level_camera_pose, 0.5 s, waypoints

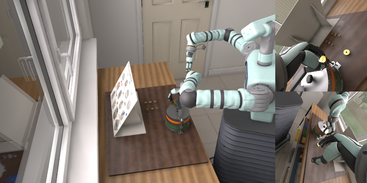R 306 940 1462, -1 100 0, -38 -1 -93, 48, tips 13 9 105, 20 69 106, 5 69 105. L 189 1026 1242, 0 100 0, 100 0 -6, 21, tips 12 -22 105, 20 -55 106, 5 -57 105. Base. Camera 1954, -3 61 80, 100 4 0
R576735616499600500462499407048t500500500i500500500m500500500 L547756561500600500600500494021t500500500i500500500m500500500 B500500500

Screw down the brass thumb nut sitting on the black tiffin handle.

R576735615499600500462500407048 L547757560500600499550499413005t500491498i499506498m500504499
